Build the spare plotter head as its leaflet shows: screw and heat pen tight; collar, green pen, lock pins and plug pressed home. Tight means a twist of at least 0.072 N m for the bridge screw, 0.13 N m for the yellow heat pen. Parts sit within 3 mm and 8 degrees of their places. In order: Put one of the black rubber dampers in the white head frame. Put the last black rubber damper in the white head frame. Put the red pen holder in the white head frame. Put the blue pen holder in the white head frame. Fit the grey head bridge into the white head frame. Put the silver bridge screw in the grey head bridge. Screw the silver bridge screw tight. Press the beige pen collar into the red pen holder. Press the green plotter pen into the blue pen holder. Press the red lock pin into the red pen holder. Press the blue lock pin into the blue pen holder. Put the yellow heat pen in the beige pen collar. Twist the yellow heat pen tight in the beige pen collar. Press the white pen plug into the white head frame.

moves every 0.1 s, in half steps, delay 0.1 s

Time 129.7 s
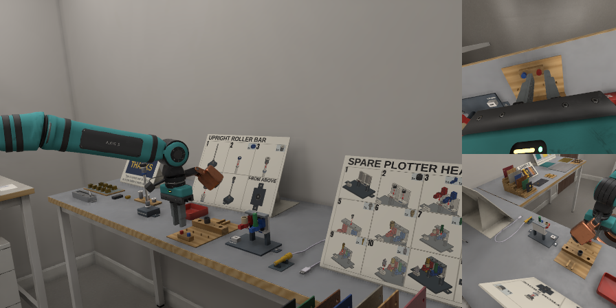C510 R453611560500600500430500571022

hold
R499498497
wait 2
R498508499
R498520499
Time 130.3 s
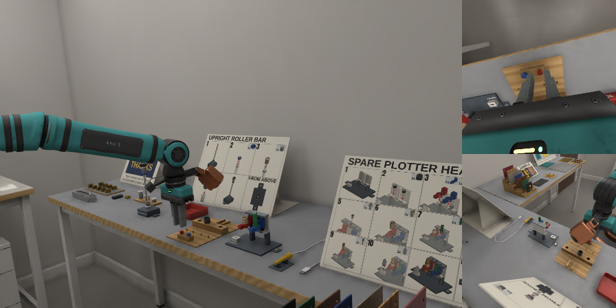C510 R453611560500600500430500571022

R498528499
R498530499
R498524499
R499518497
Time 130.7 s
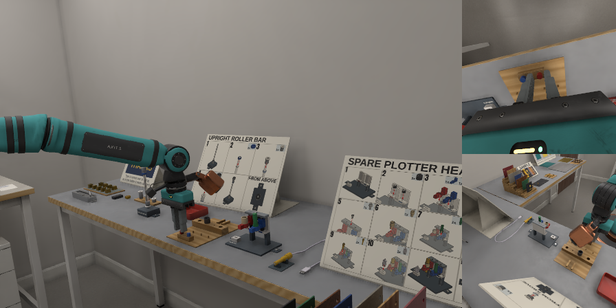C510 R453616560500600500430500571022

R499508497
hold
hold
hold
R498498499500502500478
